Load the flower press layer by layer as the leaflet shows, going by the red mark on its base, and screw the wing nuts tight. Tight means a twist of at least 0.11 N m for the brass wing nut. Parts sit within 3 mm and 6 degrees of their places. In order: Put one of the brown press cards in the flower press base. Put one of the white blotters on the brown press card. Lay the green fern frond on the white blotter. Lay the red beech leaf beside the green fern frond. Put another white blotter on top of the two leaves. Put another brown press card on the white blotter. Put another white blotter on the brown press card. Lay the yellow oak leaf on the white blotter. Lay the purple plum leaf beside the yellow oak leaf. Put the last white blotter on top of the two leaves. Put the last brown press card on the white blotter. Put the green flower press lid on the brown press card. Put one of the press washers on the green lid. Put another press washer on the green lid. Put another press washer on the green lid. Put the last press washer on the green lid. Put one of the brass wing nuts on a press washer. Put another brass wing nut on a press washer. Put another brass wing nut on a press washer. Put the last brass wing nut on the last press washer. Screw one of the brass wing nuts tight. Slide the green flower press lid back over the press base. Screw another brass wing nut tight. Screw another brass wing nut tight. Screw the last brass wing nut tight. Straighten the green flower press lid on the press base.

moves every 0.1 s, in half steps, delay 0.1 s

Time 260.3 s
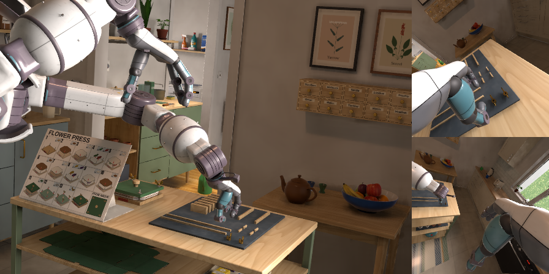C511 R473539575500600500595500533119t521486652i530630654m506630655e379544498 L533655686499600499452499412029t524476633i524407635m509445593e444573744

L507548492500496500500e494562477
L501530504e493538494
hold
hold
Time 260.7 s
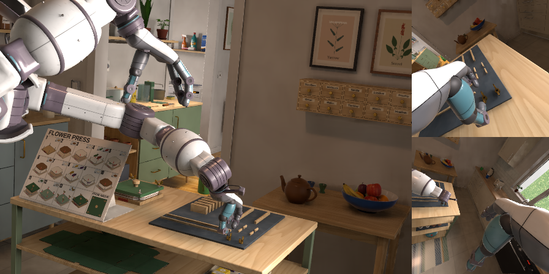C511 R473538575501600500595500533119t521486652i530630654m506630655e379544498 L534661685499600499454499411029t524476633i524407635m509445593e443581741

hold
hold
hold
hold
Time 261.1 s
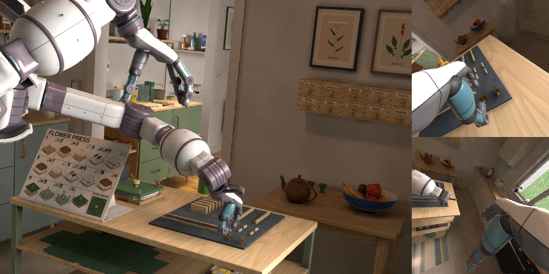C511 R473539575500600500595500533119t521486652i530630654m506630655e379544498 L534661685499600499454499411029t524476633i524407635m509445593e443581741

hold
hold
hold
L501518498e495524496
L500534500e490546493
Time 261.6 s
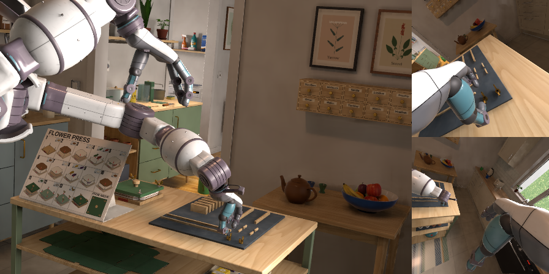C511 R472539575501600500595500533119t521486652i530630654m506630655e379544498 L534661685500600499454499411029t524476633i524407635m509445593e442583741

L498538501e490548493
L501526502e491532495
L500516500501500498500e495518496
Le499508498
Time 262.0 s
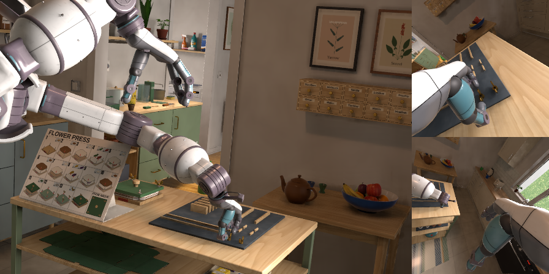C511 R473539575500600500595500533119t521486652i530630654m506630655e379544498 L533669685499600499454499411029t524476633i524407635m509445593e440591740

hold
hold
Lt500499500i500502500
Lt500495500i500505500
hold
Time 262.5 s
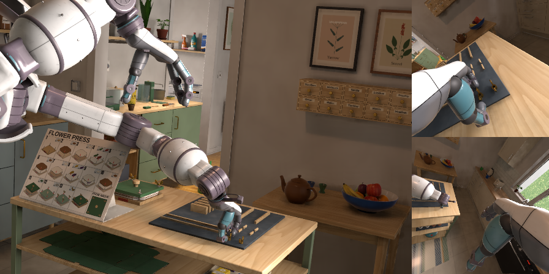C511 R473539575500600500595500533119t521486652i530630654m506630655e379544498 L533669685500600500454499411027t524475633i525409635m509445593e440591740

Lt500496500i501505500
Lt500497500i501505500
Lt500497500i501505500
Li500505500
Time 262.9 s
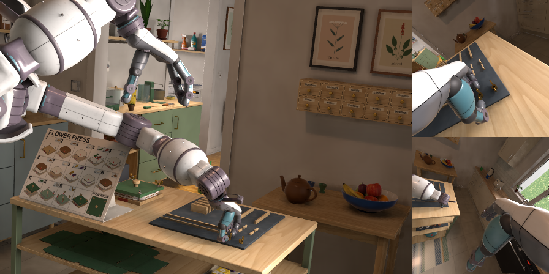C511 R473539575500600500595500533119t521486652i530630654m506630655e379544498 L533669685500600500454500411019t524470633i526415635m509445593e440591740

Lt500502500i500501500
Lt500499499i500503498m500500499
Lt501496499i501505498m500501496
Lt501493498i501506497
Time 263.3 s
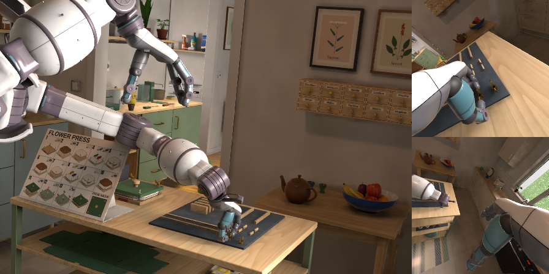C511 R473539575500600500595500533119t521486652i530630654m506630655e379544498 L534669685500600500454500411019t524471633i526417635m509445593e440591740

Li501505498m500500496
Lt500493498i501507498m500500496
Lm500500496
Lm500500496
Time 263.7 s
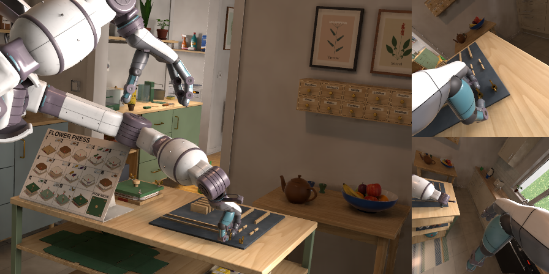C511 R473539575500600500595500533119t521486652i530630654m506630655e379544498 L534669685500600500454500411016t524468633i526417635m509446586e440591740

L500498500m500500496
L500492500
L499482502m500500496
L491474508500508500500
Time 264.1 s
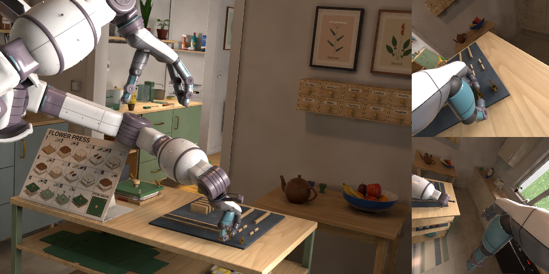C511 R473539575500600500595500533119t521486652i530630654m506630655e379544498 L533667685500600500454500411016t524468633i526417635m509446583e441590741

L483472516500520500500
L476478524500528500500t500495498m500499498
L473486529499534502500e483480578
L470490531499536502500e480478582
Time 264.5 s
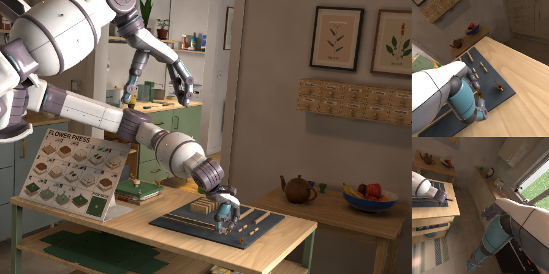C511 R473539575500600500595500533119t521486652i530630654m506630655e379544498 L529662689500600500440500420016t524468633i526417635m509445579e438586754

L470490531499536502500
L468490530499534502500
L470488531500534500500
L470488533500536500500
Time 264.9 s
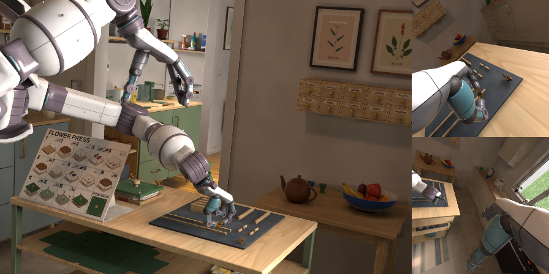C511 R473539575501600500595500533119t521486652i530630654m506630655e379545498 L522659696500600501419501441017t524468633i526417635m509445579e432583771

L468490532499536502500e465478571
L470490533499536502500e463476568
L470490531498536501500e462478566
L468492530498536501500e460482565
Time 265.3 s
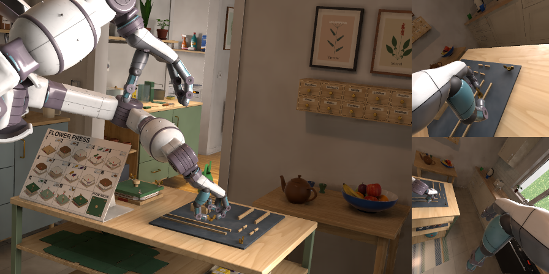C511 R473539575500600500595500533119t521486652i530630654m506630655e379544498 L515657703500600501406500466017t524468633i526417635m509445579e424578785

L470490531499536502500e459480561
L470490531499538502500e458480558
L470488531498538501500e455478555
L470490533498536501500e455480553
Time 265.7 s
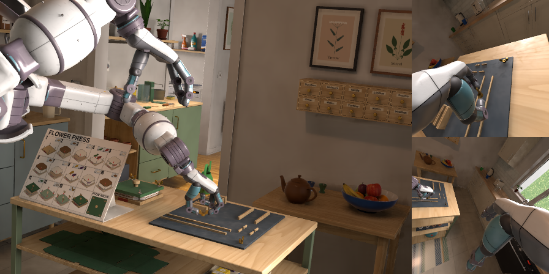C511 R473539575500600500595500533119t521486652i530630654m506630655e379545498 L508655709500600501400500493017t524468633i526417635m509445579e415574798

L470488533499536502500e456476550
L470492531499536502500e457476546
L472488531498536501500e457474541
L470492531498536501500e457474540
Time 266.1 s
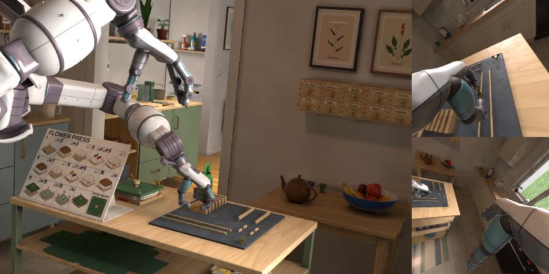C511 R473539575501600500595500533119t521486652i530630654m506630655e379544498 L501653716500600502402500520017t524468633i526417635m509445579e405568808

L468490530499534502500
L470490533499534502500
L471490533499536502500
L470490531499536502500
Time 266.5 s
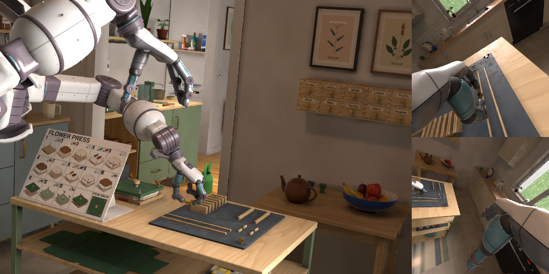C511 R473539575500600500595500533119t521486652i530630654m506630655e379544498 L494650722501600502411500546017t524468633i526417635m509445579e397562815

L470490531499536502500
L470490531499538504500
L470490531499538504500e472476519
L470490533499534502500e472486519
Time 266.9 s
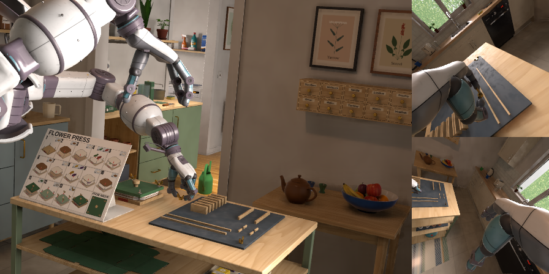C511 R473539575501600500595500533119t521486652i530630654m506630655e379544498 L487648729501600502427499569017t524468633i526417635m509445579e390557820

L470490533499534502500e470498518
L470492533499536504500
L472488531499536504500
L470492531499536504500
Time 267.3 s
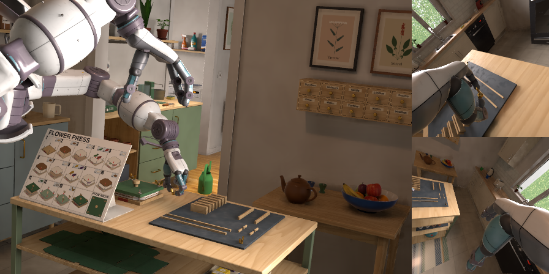C511 R472539575501600500595500533119t521486652i530630654m506630655e379544498 L480646735501600501448499585017t524468633i526417635m509445579e383558823

L470490531499536502500
L470490531499538502500
L470490531499538504500e486508506
L470490531499536504500e490504505
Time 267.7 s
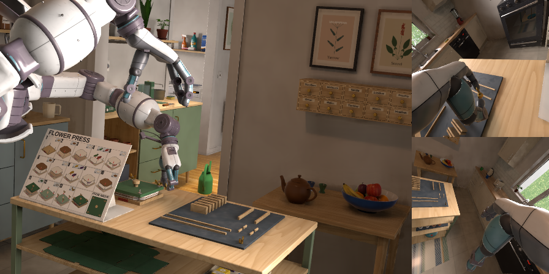C511 R473539575501600500595500533119t521486652i530630654m506630655e379544498 L473644742501600500473500596017t524468633i526417635m509445579e378562826

L470490531501536502500e493502504
L470492531501538502500e493504502
L470490531501538502500e496502501
L470492531501536504500e498500501
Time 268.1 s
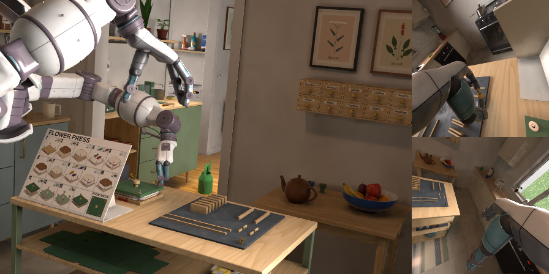C511 R473539575501600500595499533119t521486652i530630654m506630655e379544498 L467641748502600500497500600017t524468633i526417635m509445579e375562827

L468494532501536504500e499500502
L470492533499538502500e500498500
L470496531501538502500
L470498531501538502500
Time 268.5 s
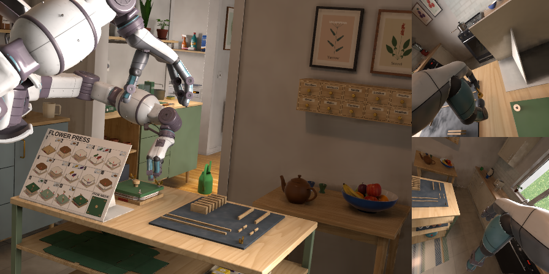C511 R473539575501600500595500533119t521486652i530630654m506630655e379544498 L459640755502600500528500596017t524468633i526417635m509445579e374562827

L468500530501536504500
L468502532501534504500
L470506533501534502500
L472514531501536502500e504498499
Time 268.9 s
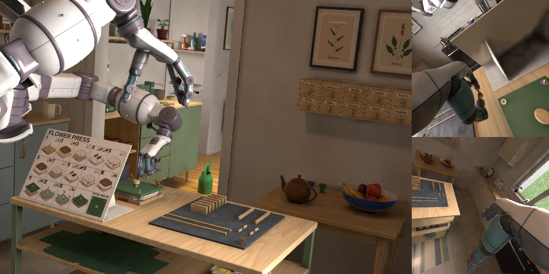C511 R473539575500600500595500533119t521486652i530630654m506630655e379544498 L452640762501600499552500585017t524468633i526417635m509445579e372563828

L476520526501536502500e509498497
L482528520501536502500e517506492
L488538513501536502500e522512488
L494546507501524502500e522516490
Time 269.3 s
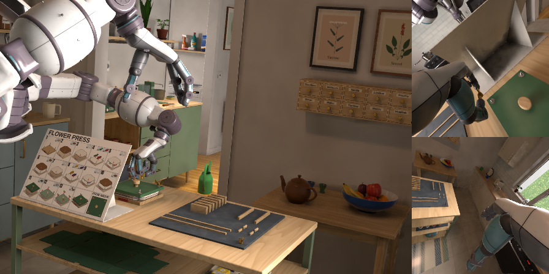C511 R472539575501600500595500533119t521486652i530630654m506630655e379544498 L448645766501600499571500570017t524468633i526417635m509445579e374564827

L499544502
L498530501
L501506502502500501500
hold
